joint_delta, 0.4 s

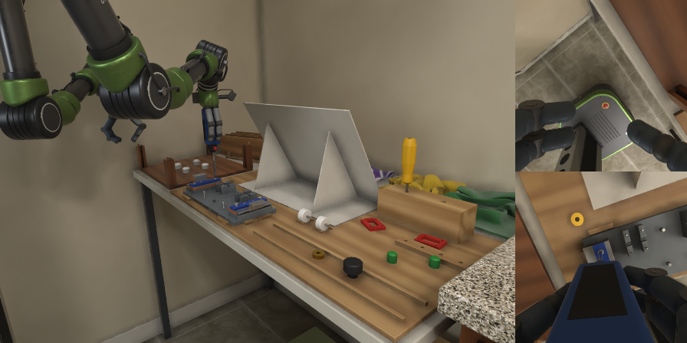R joints -38 26 82 24 -77 141, 520 172 184, 1 -2 -100, -21 -98 1, 35, tips 0 -26 144, 12 26 146, -12 26 146. L joints 52 -8 121 43 -110 103, 326 423 159, 0 0 -100, 75 -66 0, 40, tips 0 29 129, 12 -28 131, -12 -28 131. Torso joints 739. Base. Camera 44 -775 366, 54 80 -28, 82 -57 -5

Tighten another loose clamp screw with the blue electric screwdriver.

R499500509499492504485t500537482i500466485m500466485 L501499501500500499499t500500500i500500500m500500500 B500500500
